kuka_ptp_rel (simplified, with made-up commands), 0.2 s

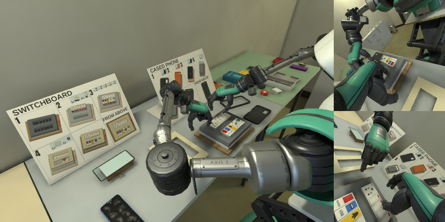R joints 118 45 -110 124 55 -46 60, 487 -10 113, 12 9 -99, 79 60 15, 40, tips 16 23 123, 23 77 125, 6 78 124, -10 40 65, -22 39 59. L joints 84 54 -71 98 121 -80 -71, 459 131 102, -4 -10 -99, 37 92 -11, 37, tips 15 -11 124, 15 -82 126, 6 -44 74, -10 -40 66, -21 -39 60. Torso joints 181. Camera 17 612 633, 67 -47 -58, -59 -81 -2

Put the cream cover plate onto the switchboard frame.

R: PTP_REL {A1 -2.52, A2 -9.09, A3 1.89, A4 -5.38, A5 -3.10, A6 1.51, A7 2.40}
R: GRIP(55.3)
R: SET_ring({ring_x 0.0, ring_y 0.0, ring_z -1.0})
R: SET_little({little_x -1.0, little_y 0.6, little_z -0.1})
L: PTP_REL {A1 -2.98, A2 11.73, A3 1.68, A4 3.03, A5 3.62, A6 7.05, A7 2.66}
L: GRIP(37.1)
SET_torso({t1 -0.9})
